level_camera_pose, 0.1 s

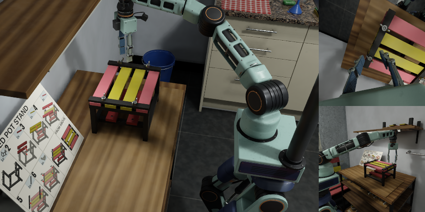R -105 817 1342, 0 100 1, 50 1 -87, 57. Base. Camera 1064, 3 64 77, 100 -5 0
R474704585500600501550501413057 B500500500

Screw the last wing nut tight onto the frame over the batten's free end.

R480698585500600501550501413060
